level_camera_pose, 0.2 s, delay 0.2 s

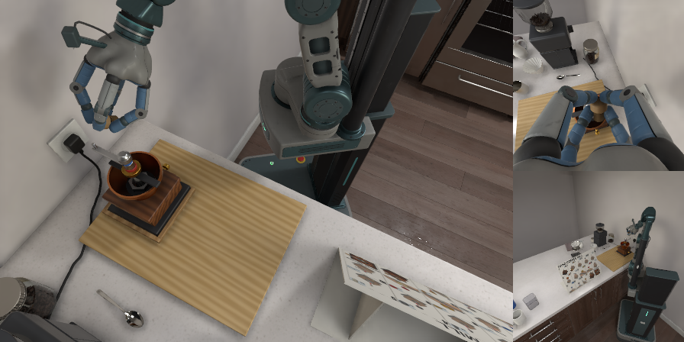R -283 479 388, -47 72 -52, -17 50 85, 21, tips 0 -16 157, 16 0 157, 0 24 157, -24 0 157. Base. Camera 1699, 0 87 50, 100 -1 0
R429620347453572448483550585021t500500500i500500500m500500500r500500500 B500500500

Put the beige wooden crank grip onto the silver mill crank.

R428621348450566444479554582006t499505498i492503496m497486494r513503494
